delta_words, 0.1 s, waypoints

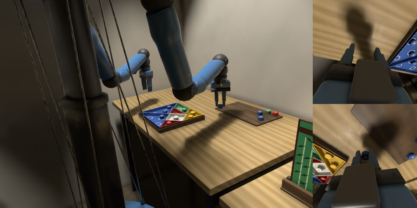R 302 412 1111, 1 100 0, 99 -1 -17, 25. L -95 376 1414, 0 100 0, 52 0 -85, 60. Base. Camera 485, -3 33 94, 100 9 0

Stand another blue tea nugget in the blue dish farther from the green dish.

R left 116 up 1 near 19 cw 2 close 2 L right 1 near 1 B500500500
